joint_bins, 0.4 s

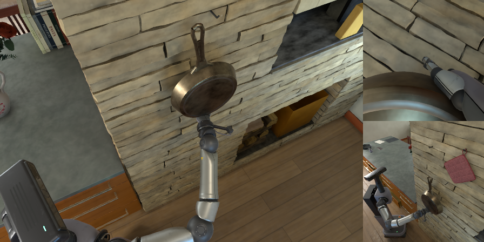R joints 95 60 103 77 123 18 -18, 695 -270 1341, 76 20 62, 48 48 -74, 0, tips 55 80 66, 19 36 49, 4 35 45, -11 36 41. Torso joints 827. Camera 36 -394 2170, 52 18 -84, 31 -95 0

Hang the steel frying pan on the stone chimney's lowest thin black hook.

129 125 126 119 127 132 128 0 128 128 128 128 128 128 128 128 128 128 128 128 128
